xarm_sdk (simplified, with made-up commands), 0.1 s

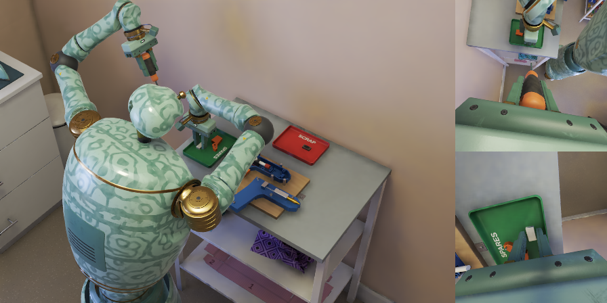R 473 93 19, 0 0 -100, -10 100 0, 22. L 448 293 256, 0 -43 -90, -100 0 0, 31. Base. Camera -623 -1019 1514, 53 48 -70, 67 -75 0
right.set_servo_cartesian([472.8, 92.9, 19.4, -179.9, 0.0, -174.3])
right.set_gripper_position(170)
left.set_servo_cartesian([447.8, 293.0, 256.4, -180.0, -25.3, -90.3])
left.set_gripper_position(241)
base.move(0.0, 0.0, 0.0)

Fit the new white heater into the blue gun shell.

right.set_servo_cartesian([472.7, 92.4, 19.8, -180.3, -0.3, -174.3])
right.set_gripper_position(0)
left.set_servo_cartesian([447.8, 292.9, 256.6, -180.0, -25.3, -90.3])
left.set_gripper_position(0)
base.move(0.0, -0.1, 0.0)
